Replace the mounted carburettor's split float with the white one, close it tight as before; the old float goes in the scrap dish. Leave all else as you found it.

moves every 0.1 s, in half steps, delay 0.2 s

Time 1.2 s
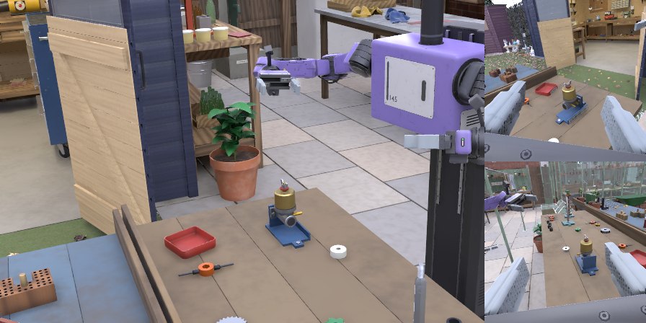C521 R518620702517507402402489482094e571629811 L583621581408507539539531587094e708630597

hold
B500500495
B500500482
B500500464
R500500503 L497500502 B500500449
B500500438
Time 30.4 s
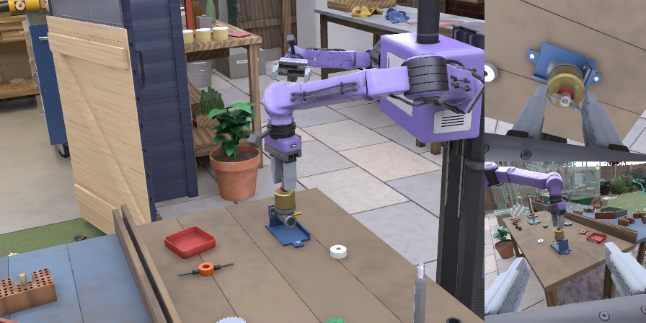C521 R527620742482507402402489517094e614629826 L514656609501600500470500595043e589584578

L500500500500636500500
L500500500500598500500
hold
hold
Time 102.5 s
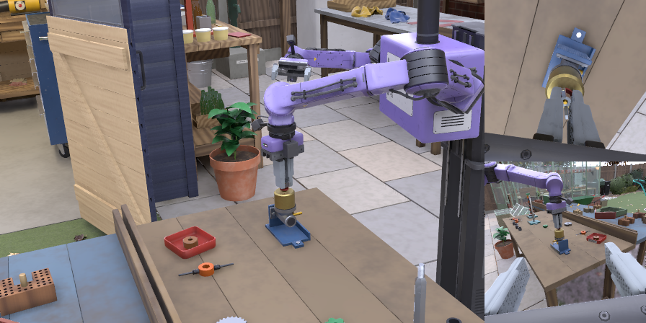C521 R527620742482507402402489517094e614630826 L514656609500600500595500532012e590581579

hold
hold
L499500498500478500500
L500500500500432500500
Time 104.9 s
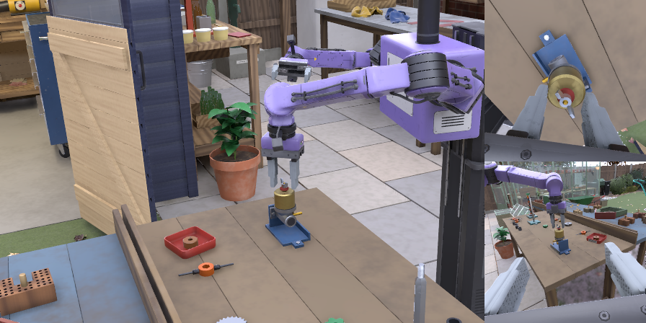C521 R527620742482507402402489517094e614630826 L514656609500600500406500535023e590583578

L501500502500524500500
L501500502500568500500
L501500502500610500500
L503500500500632500500
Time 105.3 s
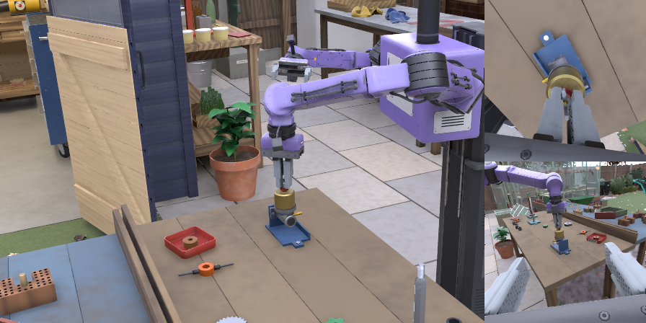C521 R527620742482507402402489517094e614629826 L513656609500600500409500541012e590583578

L503500500500640500500
L503500500500642500500
L503500500500644500500
L502500499500644500500
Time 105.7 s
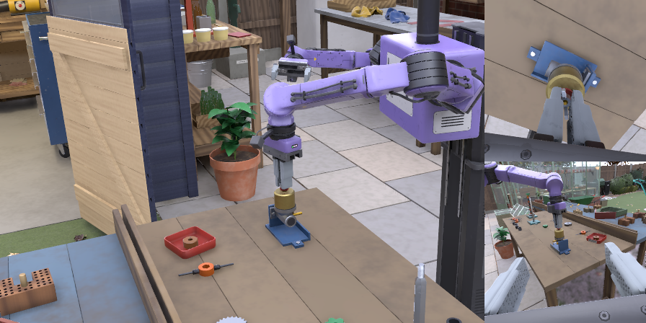C521 R527620742482507402402489517094e614630826 L513656609500600500460500592012e589582579

L502500499500644500500
L502500499500642500500
L502500499500642500500
L502500499500644500500
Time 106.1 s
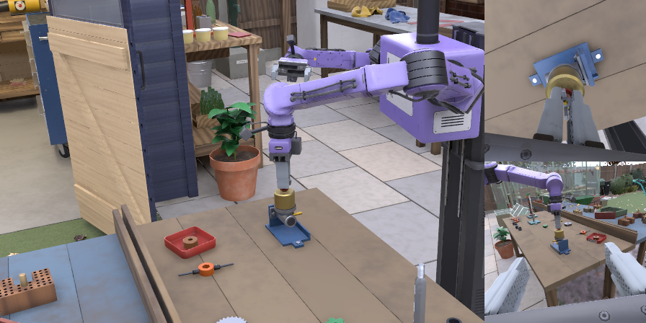C521 R527620742482507402402489517094e614629826 L513656609500600500541500591012e589582579

L502500499500644500500
L502500499500644500500
L500500497500618500500
L500500497500574500500
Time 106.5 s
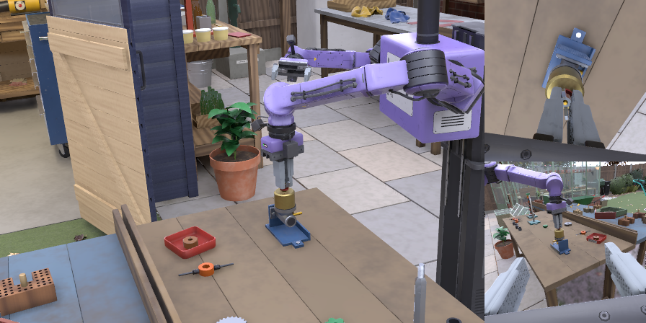C521 R527620742482507402402489517094e614629826 L514656609500600500595500532012e589581579

hold
hold
hold
L500500497500500500500
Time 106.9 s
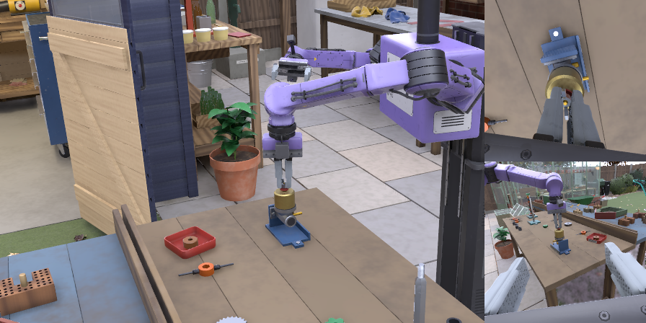C521 R527620742482507402402489517094e614630826 L514656609500600500599500490012e589581579

L500500497500500500531
hold
hold
hold
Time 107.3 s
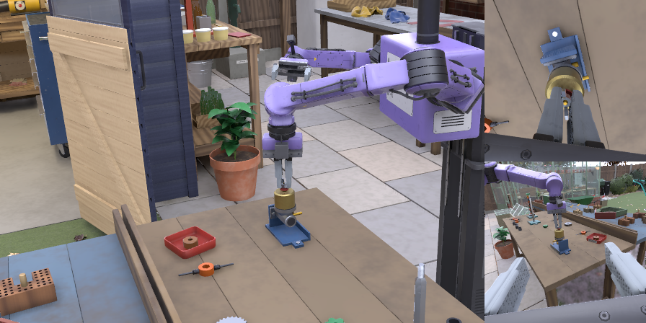C521 R527620742482507402402489517094e614630826 L514656609500600500599500489033e590581579

L500498500500492500500
L500498500500454500500
L500500500500410500500
L500500500500376500500
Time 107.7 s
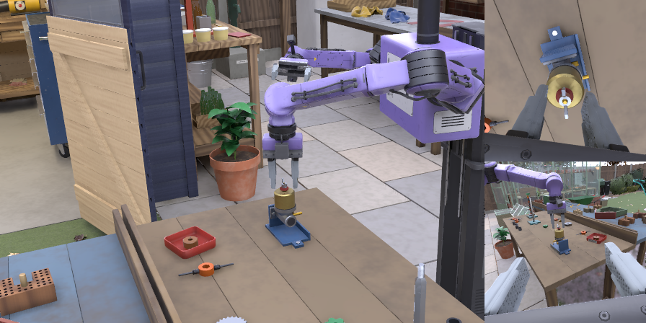C521 R527620742482507402402489517094e614629826 L514656609500600500600500492043e590581579

L500500500500362500500
L500500500500358500500
L500500500500358500500
L500500500500358500500
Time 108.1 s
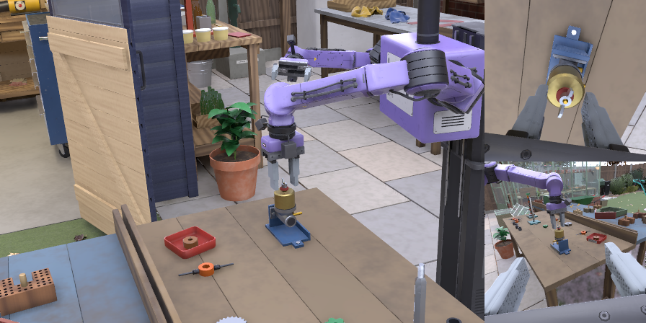C521 R527620742482507402402489517094e614629826 L514656609500600500583500556043e589582579

L500500500500358500500
L500500500500356500500
L501500502500356500500e501496502
L501500502500356500500
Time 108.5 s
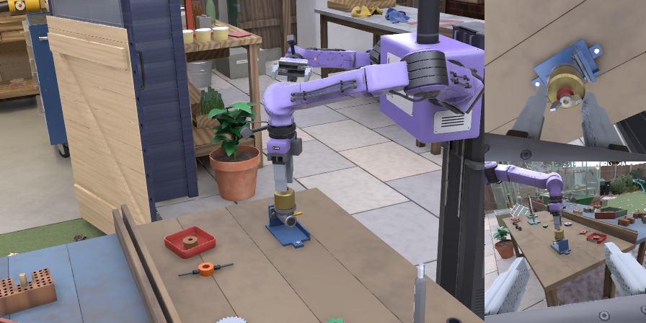C521 R527620742482507402402489517094e614630826 L514656609500600500515500599043e589582579

L501500502500358500500
L500498500500358500500
L500500500500364500500
L500500500499402498500
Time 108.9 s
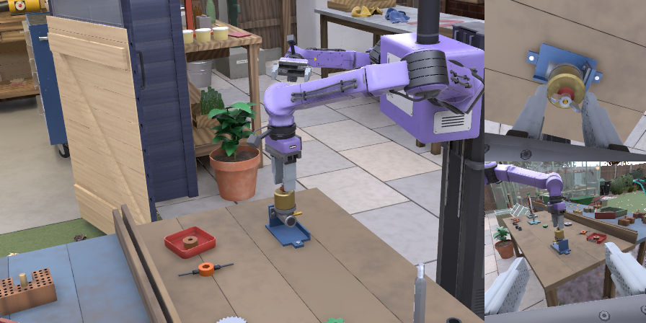C521 R527620742482507402402489517094e614630826 L514656609500600501437500578043e590582579

L500500500
hold
L500500500500496500460
L500500500500500500460
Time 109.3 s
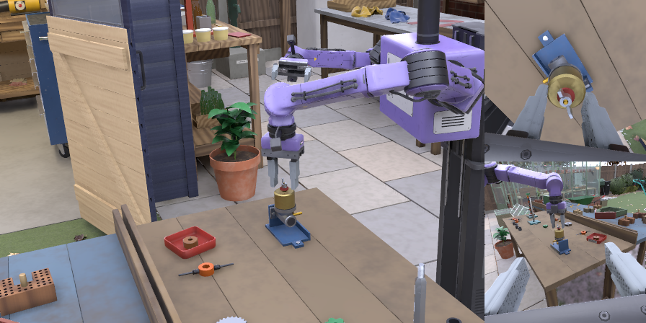C521 R527620742482507402402489517094e614630826 L514656609501600500407500536043e589582579

L502500499500500500478
hold
L502500499500508500500
L502500499500546500500
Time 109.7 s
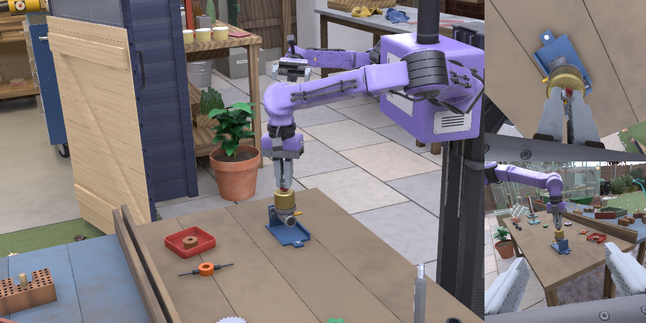C521 R527620742482507402402489517094e614630826 L514656609501600500406500535012e589582579

L502500499500590500500
L500500500500622500500
L500500500500636500500
L500500500500642500500
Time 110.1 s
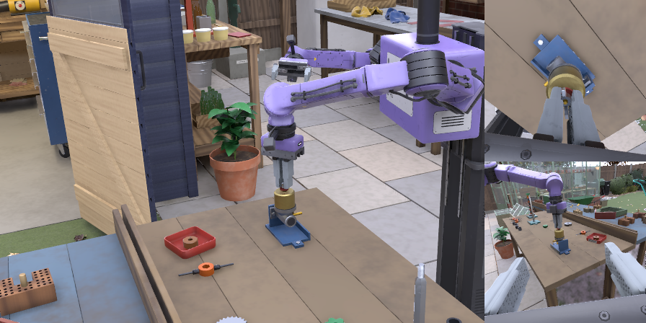C521 R527620742482507402402489517094e614630826 L514656609501600500428500569012e589582579

L502500499500644500500
L502500499500644500500
L502500499500642500500
L502500499500642500500
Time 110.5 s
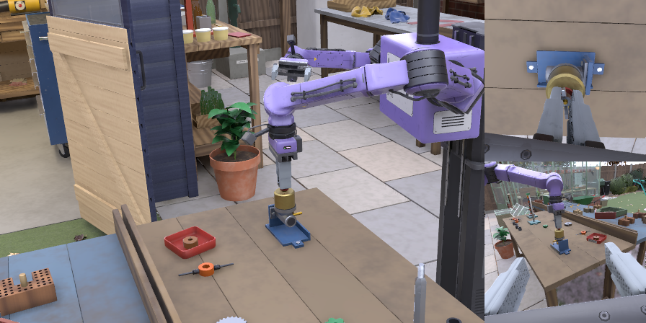C521 R527620742482507402402489517094e614630826 L514656609500600500501500600012e589581579

L502500499500642500500
L500500500500644500500
L500500500500644500500
L500500500500644500500
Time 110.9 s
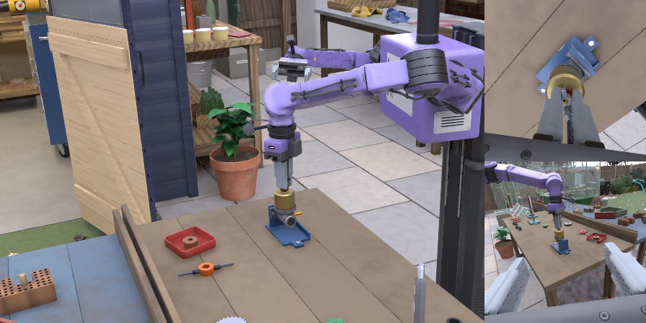C521 R527620742482507402402489517094e614630826 L514656609500600500574500567012e590581579

L500500500500636500531
L502500499500598500500
hold
hold
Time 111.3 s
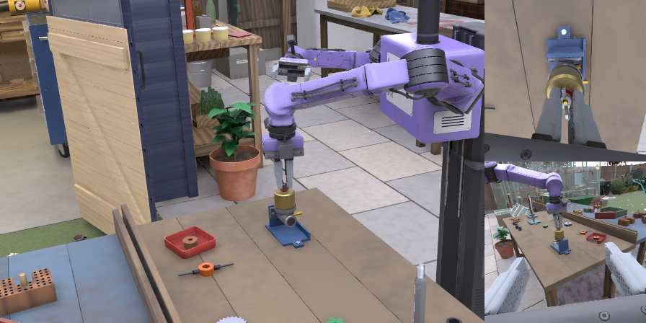C521 R527620742482507402402489517094e614630826 L514656609500600500600500498043e590581579

L500500500500498500500
L500500500500456500500
L500500500500410500500
L500500500500376500500
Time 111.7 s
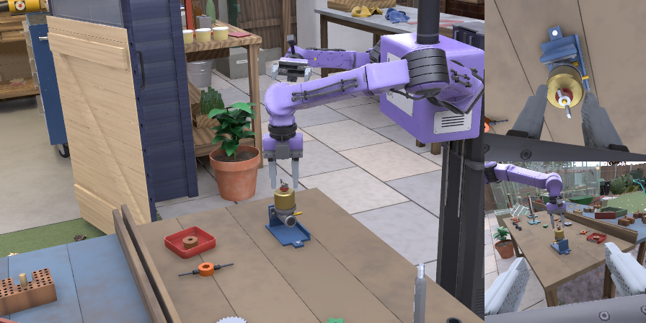C521 R527620742482507402402489517094e614630826 L514656609500600500600500496043e590581579

L500500500500362500500
L500500500500358500500
L500500500500358500500
L500500500500356500500
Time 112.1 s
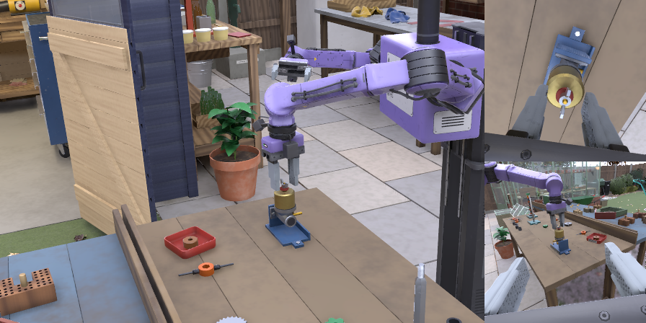C521 R527620742482507402402489517094e614630826 L514656609500600500576500564043e590581579

L500500500500356500500
L500498500500356500500
L500498500500358500500
L500500500500358500500
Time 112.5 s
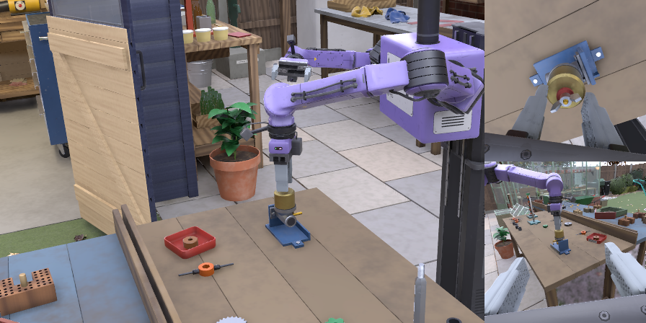C521 R527620742482507402402489517094e614630826 L514656609501600500504500600043e589582579

L500500500500358500500
L500500500500358500500
L500500500500364500500
L500500500500402500500
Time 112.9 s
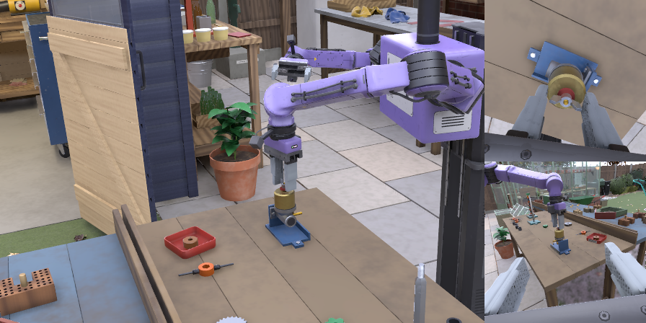C521 R527620742482507402402489517094e614630826 L514656609500600500430500571043e590582579

hold
hold
L500500500500496500460
L500500500500498500460
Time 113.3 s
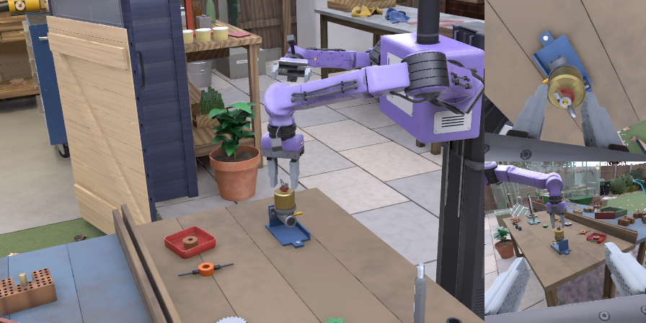C521 R527620742482507402402489517094e614630826 L514656609500600501407500536043e590583579

L500500500500500500460
L501500502500500500486
L501500502500508500500
L501500502500546500500
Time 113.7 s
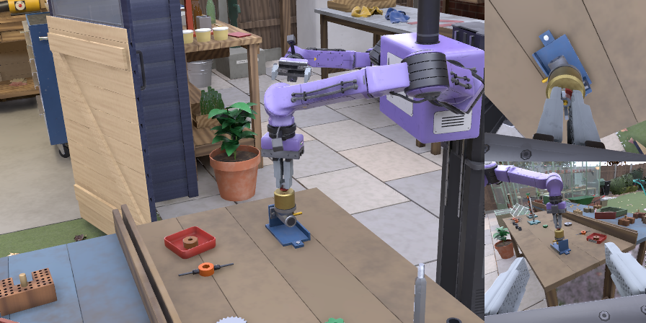C521 R527620742482507402402489517094e614630826 L514656609500600501406500535012e590583579

L501500502500590500500
L501500502500624500500
L503500500500638500500
L503500500500642500500
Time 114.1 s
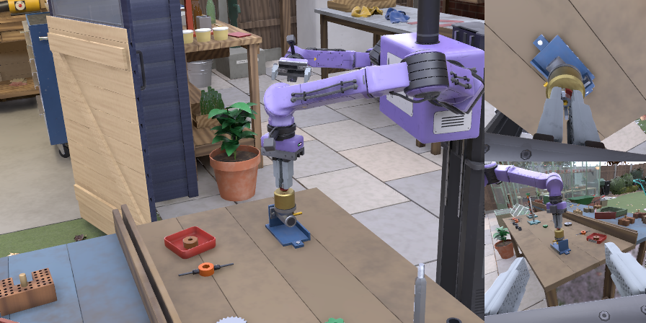C521 R527620742482507402402489517094e614630826 L513656609500600500427500569012e590582579

L503500500500642500500
L502500499500644500500
L502500499500644500500
L502500499500644500500
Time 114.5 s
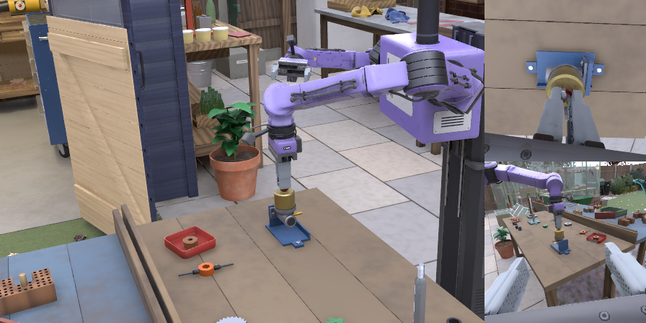C521 R527620742482507402402489517094e614630826 L513656609500600500500500600012e589582579

L502500499500644500500
L502500499500644500500
L502500499500644500500
L502500499500644500500
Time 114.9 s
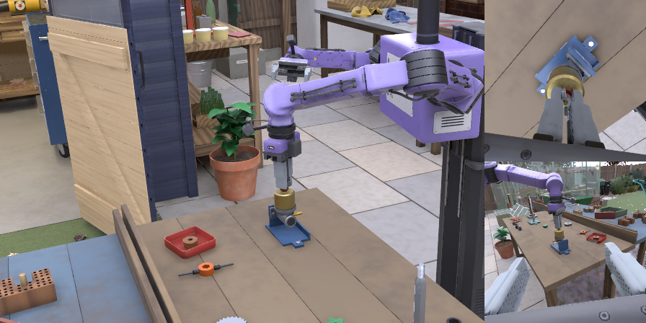C521 R527620742482507402402489517094e614630826 L513656609500600500574500567012e589582579

L500500497500636500500
L500500497500598500500
hold
hold
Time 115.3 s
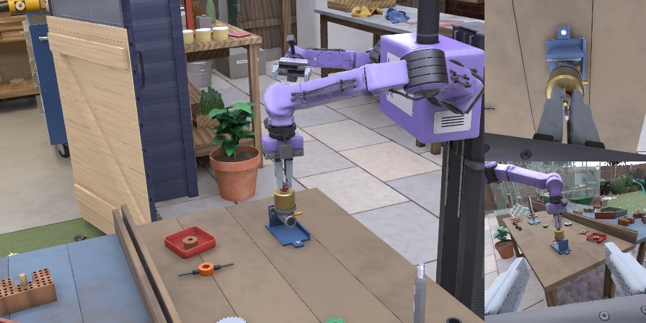C521 R527620742482507402402489517094e614630826 L514656609500600500600500498012e589581579

L500500497
hold
hold
L500500497500500500531
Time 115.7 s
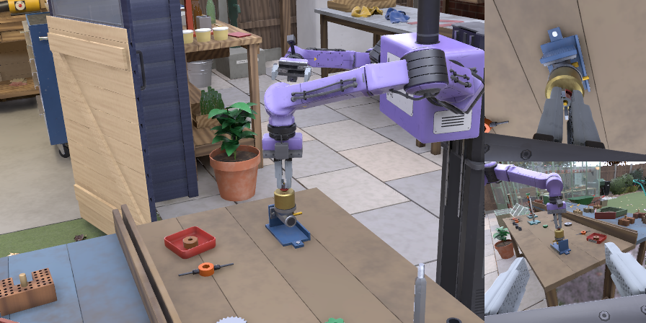C521 R527620742482507402402489517094e614630826 L514656609500600500599500489012e589581579

hold
hold
hold
L500500500500474500500
L500500500500430500500
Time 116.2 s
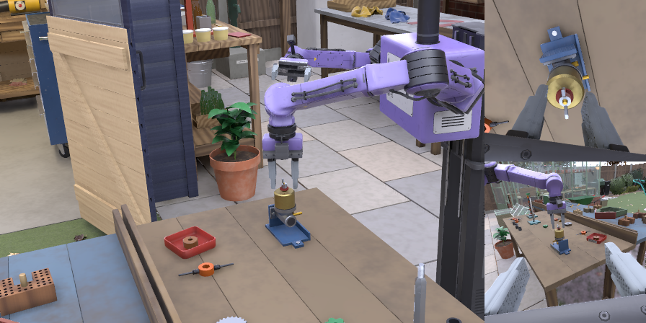C521 R527620742482507402402489517094e614630826 L514657609500600500599500489043e590581579

L500500500500390500500
L500500500500368500500
L500500500500360500500
L500498500500358500500
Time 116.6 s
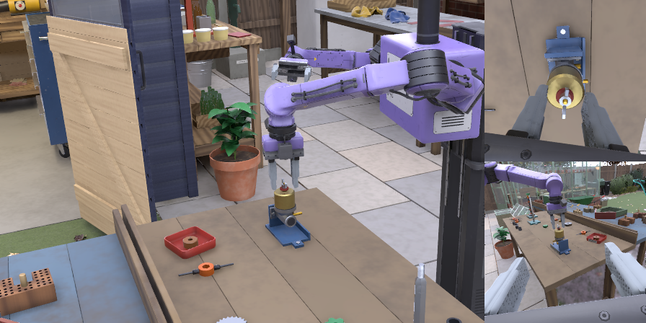C521 R527620742482507402402489517094e614630826 L514657609500600500596500529043e589582579

L500498500500358500500
L500500500500358500500
L500500500500358500500
L501500502500356500500
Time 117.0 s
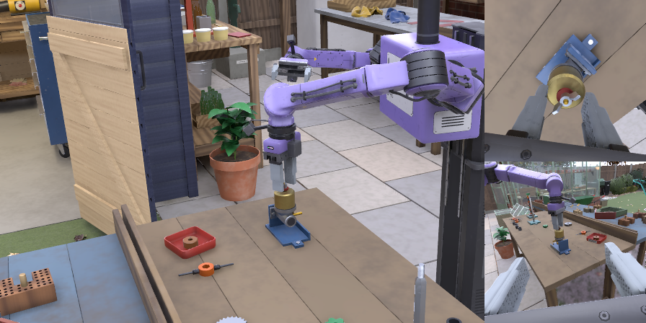C521 R527620742482507402402489517094e614630826 L514656609500600500544500590043e589582579

L501500502500356500500
L501500502500356500500
L500500500500358500500
L500500500500358500500
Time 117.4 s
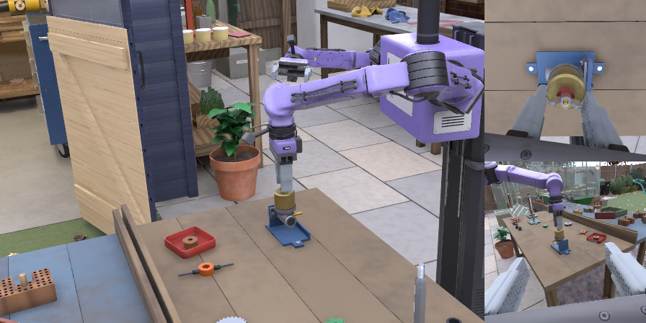C521 R527620742482507402402489517094e614630826 L514656609500600500464500593043e590582579

L500500500499382498500e500494503
L500500500499426498500
L500500500500466500500
hold
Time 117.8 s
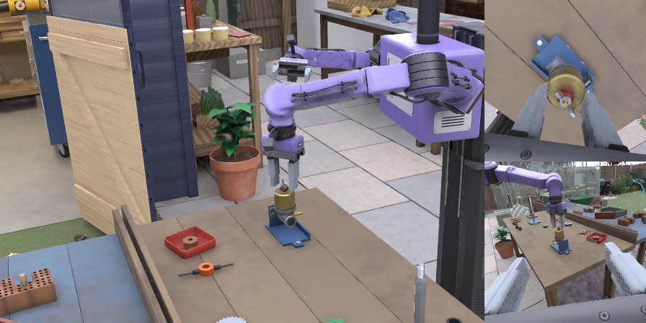C521 R527620742482507402402489517094e614629826 L514656609500600500410500543043e589582579

L500500500500498500460
L500500500500500500460
L500500500500500500472
hold
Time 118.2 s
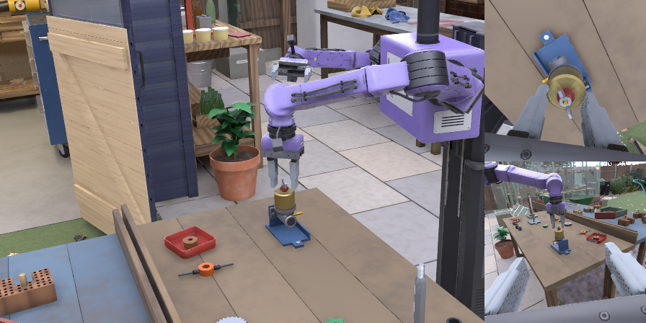C521 R527620742482507402402489517094e614629826 L514657609500600500406500535015e589582579

L502500499500524500500
L502500499500564500500
L502500499500602500500
L502500499500622500500
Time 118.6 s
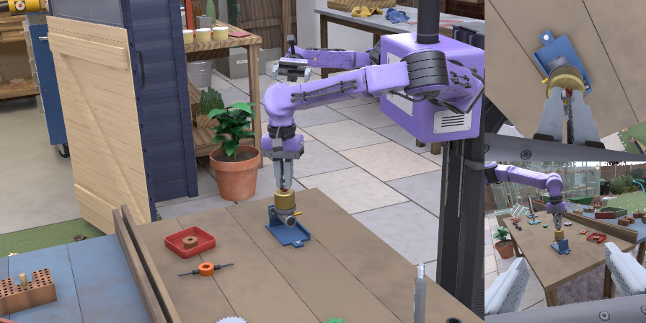C521 R527620742482507402402489517094e614629826 L514657609500600500409500541012e590582579

L502500499500630500500
L502500499500632500500
L502500499500634500500
L502500499500634500500
